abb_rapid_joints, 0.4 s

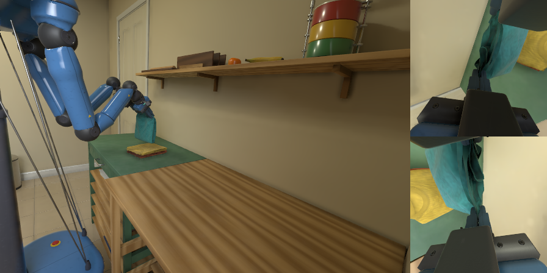R joints -17 9 127 -5 -91 -82, 562 -90 252, 70 12 -70, 70 7 71, 7. L joints -30 13 125 -21 -96 -67, 550 39 270, 71 0 -71, -70 -7 -71, 5. Torso joints 697. Base. Camera -145 -1106 397, 76 61 -21, 64 -76 8
T_ROB_R: MoveAbsJ [-16.9,8.9,126.8,-5.0,-90.7,-82.1], vmax, fine, tool0;
T_ROB_R: g_MoveTo 7.0;
T_ROB_L: MoveAbsJ [-29.6,13.1,124.9,-20.6,-96.4,-66.8], vmax, fine, tool0;
T_ROB_L: g_MoveTo 5.1;
Set_torso [696.7];
Set_base [0.0,0.0,0.0];

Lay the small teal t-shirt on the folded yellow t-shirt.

T_ROB_R: MoveAbsJ [-14.1,12.1,121.7,-3.0,-88.5,-83.8], vmax, fine, tool0;
T_ROB_R: g_MoveTo 5.7;
T_ROB_L: MoveAbsJ [-28.6,16.9,118.6,-19.9,-93.7,-66.5], vmax, fine, tool0;
T_ROB_L: g_MoveTo 4.4;
Set_base [0.1,0.0,0.0];
